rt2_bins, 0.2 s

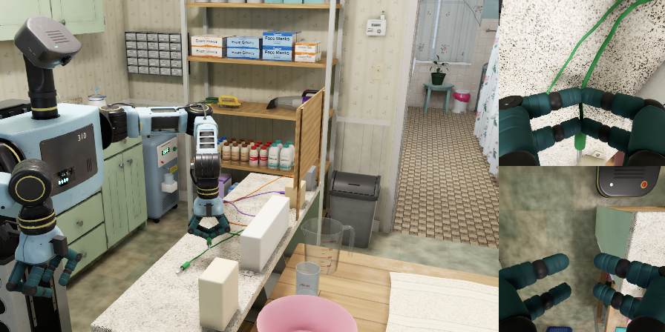R 327 -342 1051, 0 0 -100, -1 100 0, 22, tips 19 -20 109, 19 19 109, -19 19 109, -19 -19 109. L 422 165 926, 1 -2 -100, 90 44 0, 0, tips 19 5 109, 19 -6 109, -19 -7 108, -19 6 108. Base. Camera 925 -919 1563, -32 89 -33, 94 34 1

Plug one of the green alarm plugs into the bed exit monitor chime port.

0 128 128 128 128 128 128 203 128 128 128 128 128 128 128 128 128 128 128 128 125 141 128 130 130 178 255 128 128 127 128 128 127 128 129 127 128 127 127 128 128 128
